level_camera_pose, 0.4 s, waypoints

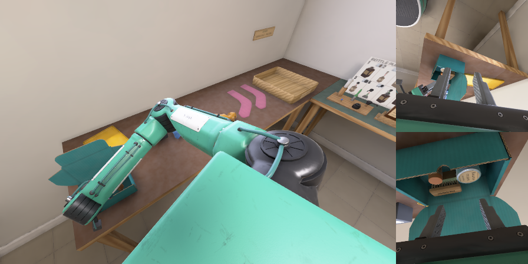R -409 611 261, -41 71 57, -81 0 -58, 61. L -691 512 47, 35 82 46, -80 0 61, 40. Base. Head -52 46. Camera 739, 0 72 69, 100 0 0
R398653315459571557419500442061 L327628262535582546420500561040 B500500500 E500500

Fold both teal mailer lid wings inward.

R392653309454571554423499436061 L327628262534582546420500561040 B498508459
